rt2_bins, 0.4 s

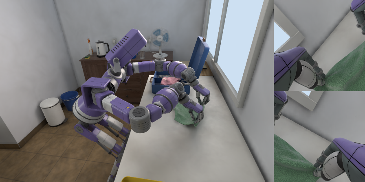R 627 -126 68, 8 -3 -100, 98 -21 8, 1, tips 15 38 125, 21 54 126, 3 55 126, -13 47 121. L 683 43 67, 8 -2 -100, -90 43 -8, 0, tips 15 -39 125, 21 -51 126, 6 -51 125, -13 -47 121. Base. Camera 499 -897 690, -23 84 -49, 97 22 -7

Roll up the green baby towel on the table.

0 128 128 128 128 128 128 255 128 128 128 128 128 128 128 128 128 128 128 128 128 128 128 128 128 128 255 128 128 128 128 128 128 128 128 128 128 128 128 128 128 128
